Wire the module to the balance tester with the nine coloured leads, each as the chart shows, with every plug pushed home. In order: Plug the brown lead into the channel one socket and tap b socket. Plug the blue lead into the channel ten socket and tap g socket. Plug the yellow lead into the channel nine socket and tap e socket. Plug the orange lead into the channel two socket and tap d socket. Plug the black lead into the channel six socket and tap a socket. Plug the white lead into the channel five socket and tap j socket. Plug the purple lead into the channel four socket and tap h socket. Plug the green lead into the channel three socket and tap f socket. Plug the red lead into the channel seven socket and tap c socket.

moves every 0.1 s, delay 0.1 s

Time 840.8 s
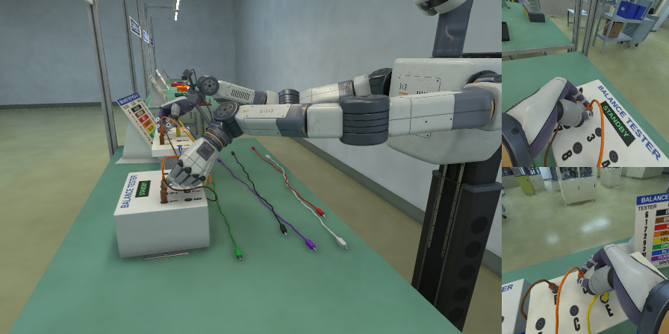C519 R424557516477577440407500537001t516536624i517557626m506546563r490543556l478542551e535543559 L449569426429570506502494600000t515464624i516442626m507455563r490457556l478458551e556529410

Lt502482494
R499506500t502523491i503477490 L499506500t502475490i504523490
R499510500t502527488i504473486 L499510500t503471488i505527487
R499513500i504472486 L499513500t503471487i504528486
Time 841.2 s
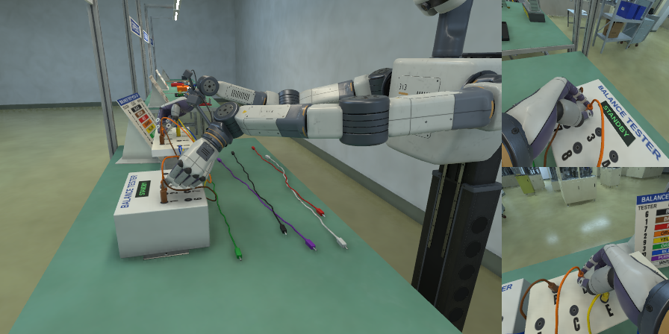C519 R424558516477577440407500537000t516536624i516557625m506546563r490543556l478542551e535543559 L449570426429570506502494600000t515463624i517442626m507455563r489457556l478458551e556529410

R499516500 L498515499i504528486
R498518500 L497517500
R497521500 L497519500
R497522500 L497518500
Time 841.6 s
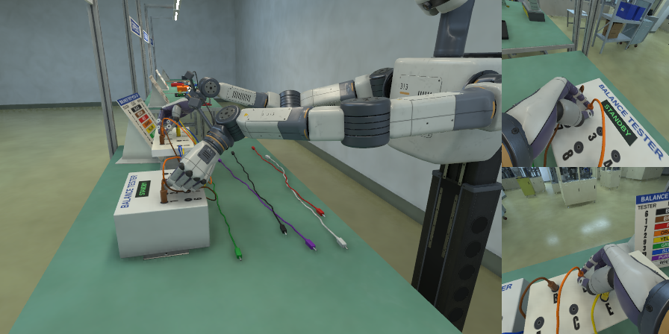C519 R424558516475576440407499537000t516536624i517557625m506546563r490543556l478542551e535544559 L449572426428569506502494600000t517463625i517443625m507455563r489457556l478458551e556531410

R497521500 L497517500
R497519500 L497518500
hold
hold
